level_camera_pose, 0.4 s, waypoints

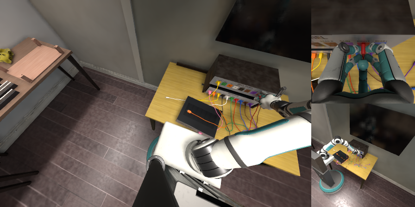R 775 684 361, 27 69 67, 34 58 -74, 21, tips 0 -23 147, 22 -7 147, 7 9 143, 12 -17 93, -11 -2 143. Base. Camera 1638, 0 91 42, 100 0 0
R694671340527569567534558426021t500500500i500500500m500500500r500500500l500500500 B500500500

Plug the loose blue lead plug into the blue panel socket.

R694671340527569567534558426025i499501499m503505502r500500501l494497503
